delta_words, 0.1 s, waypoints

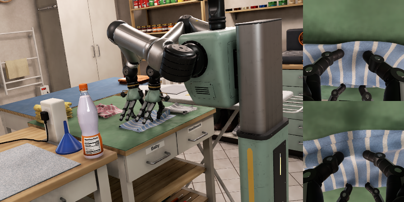R -31 459 1530, -8 99 7, -68 0 -73, 30, tips 0 -25 145, 23 102 129, 0 23 146, -23 103 129. L -112 462 1599, 9 99 -9, 68 1 73, 30, tips 0 25 145, 23 -102 130, 0 -23 147, -23 -103 129. Base. Camera 1347, -2 24 97, 99 10 0

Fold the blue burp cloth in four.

R left 1 down 5 ccw 1 open 1t500500500i500500500m500501500r500500500 L down 2 away 1 tipaway 1t500501500i500500500m500500500 B500500500
